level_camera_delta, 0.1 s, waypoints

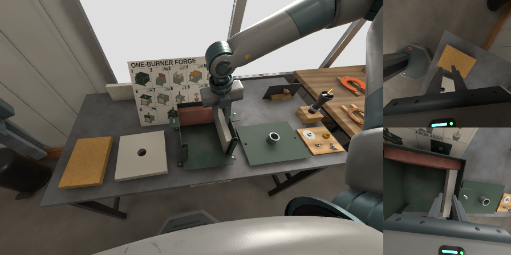R 120 460 377, 18 98 3, 97 -18 14, 29. L -421 365 197, 0 100 1, -66 0 75, 29. Base. Camera 1349, 0 80 60, 100 0 0

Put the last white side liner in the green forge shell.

R494435499500500501500 L500500500500501500500 B500500500
